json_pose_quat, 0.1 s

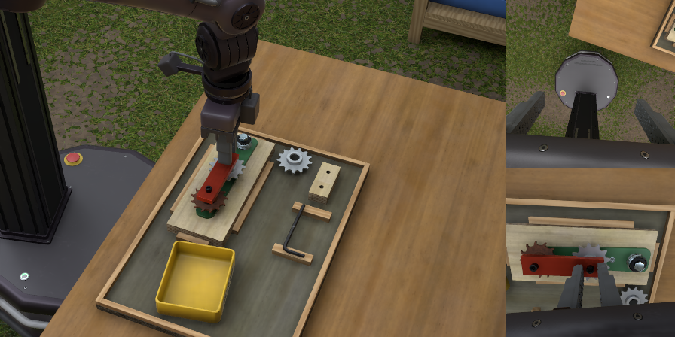R 416 -329 85, 0 0 -100, 10 99 0, 17. L 308 -8 314, 0 0 -100, 0 -100 0, 110. Camera 566 -1182 956, -9 68 -72, 99 14 1
{"right": {"position": [0.416, -0.329, 0.085], "rotation": [0.002, -0.051, -0.999, 0.000], "gripper": 0.017}, "left": {"position": [0.308, -0.008, 0.314], "rotation": [0.001, -1.000, 0.000, 0.001], "gripper": 0.110}}

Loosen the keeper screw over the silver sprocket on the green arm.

{"right": {"position": [0.416, -0.329, 0.078], "rotation": [0.003, -0.111, -0.994, -0.001], "gripper": 0.000}, "left": {"rotation": [0.001, -1.000, 0.000, 0.000]}}
